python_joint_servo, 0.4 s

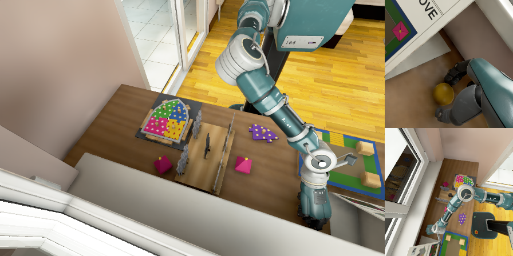R joints 96 16 -123 77 65 -38 68, 668 23 21, 0 0 -100, 97 26 0, 55, tips 15 12 124, 24 81 126, 6 82 126, -10 40 66, -21 39 60. Torso joints 563. Base. Camera 802 -299 669, -53 -11 -84, -12 99 -5
arm.servo_j([1.677, 0.271, -2.150, 1.339, 1.127, -0.667, 1.182])
arm.gripper.move(0.055)
arm.move_thumb(0.015, 0.012, 0.124)
arm.move_index(0.024, 0.081, 0.126)
arm.move_middle(0.006, 0.082, 0.126)
arm.move_ring(-0.010, 0.040, 0.066)
arm.move_little(-0.021, 0.039, 0.060)
torso.move(0.563)
base.move(0.000, 0.000, 0.000)

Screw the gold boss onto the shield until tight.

arm.servo_j([1.671, 0.262, -2.165, 1.328, 1.122, -0.650, 1.196])
arm.gripper.move(0.041)
arm.move_thumb(0.015, 0.018, 0.124)
arm.move_index(0.024, 0.072, 0.126)
arm.move_middle(0.006, 0.074, 0.125)
arm.move_ring(-0.010, 0.041, 0.066)
torso.move(0.562)
